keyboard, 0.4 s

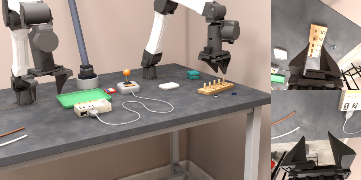R -292 287 981, 8 100 -1, 83 -6 55, 75. L 339 331 1341, -1 100 2, 61 2 -79, 38. Camera 406, -2 28 96, 100 5 0

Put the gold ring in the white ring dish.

L> a3 f33 w5 x3
